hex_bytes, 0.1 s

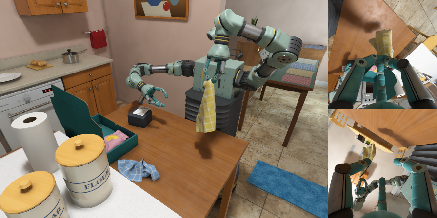R -18 518 989, 74 34 -57, 61 0 79, 60, tips 0 -38 147, 33 19 147, -33 19 147. L 213 310 797, -16 96 -21, 46 -12 -88, 0, tips 0 5 146, 6 -2 144, -7 -9 145. Base. Camera 710, -1 50 87, 100 1 0

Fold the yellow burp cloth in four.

80080080080080080094F800800800800800800800800800800800800800800800BE9800800800800800800800800800800800800
